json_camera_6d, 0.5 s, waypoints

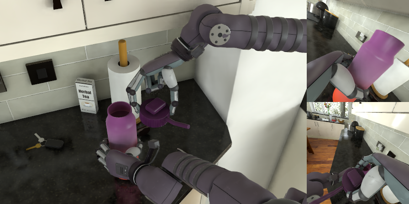R 4 16 885, -7 95 30, -99 -10 7, 67, tips 16 0 140, 24 83 141, 6 82 140, -9 37 58, -23 36 52. L -86 118 1032, 1 -32 95, 100 2 -1, 68, tips 16 -2 140, 20 -85 141, 4 -86 140, -13 -89 136, -28 -81 121. Camera 934, 0 -73 -68
{"right": {"position": [0.004, 0.016, 0.885], "rotation": [-0.093, 0.297, -0.950, -0.993, -0.097, 0.067], "gripper": 0.067, "thumb": [0.016, 0.000, 0.140], "index": [0.024, 0.083, 0.141], "middle": [0.006, 0.082, 0.140], "ring": [-0.009, 0.037, 0.058], "little": [-0.023, 0.036, 0.052]}, "left": {"position": [-0.086, 0.118, 1.032], "rotation": [0.017, -0.947, -0.321, 1.000, 0.021, -0.008], "gripper": 0.068, "thumb": [0.016, -0.002, 0.140], "index": [0.020, -0.085, 0.141], "middle": [0.004, -0.086, 0.140], "ring": [-0.013, -0.089, 0.136], "little": [-0.028, -0.081, 0.121]}}

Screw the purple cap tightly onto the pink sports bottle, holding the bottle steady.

{"right": {"position": [-0.013, 0.052, 0.874], "rotation": [0.037, 0.256, -0.966, -0.999, 0.034, -0.030], "gripper": 0.053, "thumb": [0.019, 0.045, 0.132], "index": [0.022, 0.057, 0.136], "middle": [0.006, 0.059, 0.134], "ring": [-0.009, 0.037, 0.058], "little": [-0.023, 0.036, 0.052]}, "left": {"position": [-0.011, 0.176, 0.992], "rotation": [0.020, -0.950, -0.312, 1.000, 0.026, -0.016], "gripper": 0.053, "thumb": [0.016, -0.044, 0.133], "index": [0.020, -0.058, 0.135], "middle": [0.004, -0.070, 0.137], "ring": [-0.012, -0.081, 0.136], "little": [-0.028, -0.080, 0.121]}}
